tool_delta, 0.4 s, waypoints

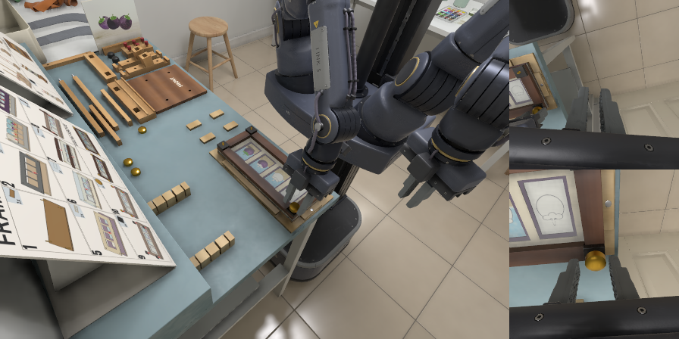R 135 566 375, -18 97 -16, 66 0 -75, 34. L 316 420 303, -1 100 -1, 37 0 -93, 13. Base. Camera 634, 5 77 64, 100 -7 0

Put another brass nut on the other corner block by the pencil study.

R425382505500505500500 L500500500 B500500500
